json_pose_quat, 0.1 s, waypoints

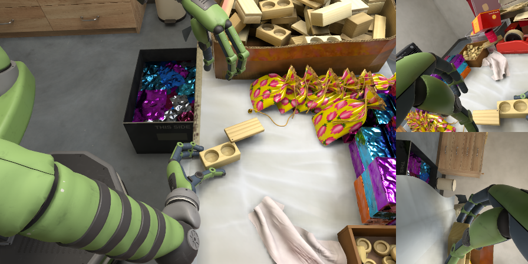R 686 -52 17, 59 65 -48, -70 71 9, 62, tips 16 3 146, 23 81 143, 6 80 144. L 711 69 207, 19 -18 -97, -71 65 -26, 55, tips 15 -6 146, 23 -76 144, 6 -76 144. Camera 705 -386 611, -6 58 -81, 100 3 -6
{"right": {"position": [0.686, -0.052, 0.017], "rotation": [0.455, -0.305, 0.805, 0.229], "gripper": 0.062, "thumb": [0.016, 0.003, 0.146], "index": [0.023, 0.081, 0.143], "middle": [0.006, 0.080, 0.144]}, "left": {"position": [0.711, 0.069, 0.207], "rotation": [0.050, -0.399, 0.908, -0.119], "gripper": 0.055, "thumb": [0.015, -0.006, 0.146], "index": [0.023, -0.076, 0.144], "middle": [0.006, -0.076, 0.144]}}

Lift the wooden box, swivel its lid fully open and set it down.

{"right": {"gripper": 0.063, "thumb": [0.015, 0.001, 0.145], "index": [0.023, 0.081, 0.144]}, "left": {"position": [0.711, 0.068, 0.207], "rotation": [0.051, -0.402, 0.906, -0.119], "gripper": 0.056, "thumb": [0.015, -0.006, 0.145]}}
